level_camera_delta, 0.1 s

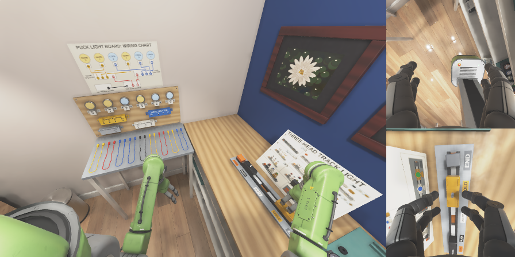R 459 645 253, 8 100 3, -93 9 -37, 43, tips 19 -30 147, 18 30 146, -18 30 147, -18 -30 147. L -161 689 315, 0 100 0, 98 0 -22, 126, tips 18 74 147, 18 -74 147, -18 -74 147, -18 74 147. Base. Camera 767, 0 62 79, 100 0 0

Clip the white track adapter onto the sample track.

R500500500500500500501t500500500i500500500m500500500r500500500 L500500500 B499500500
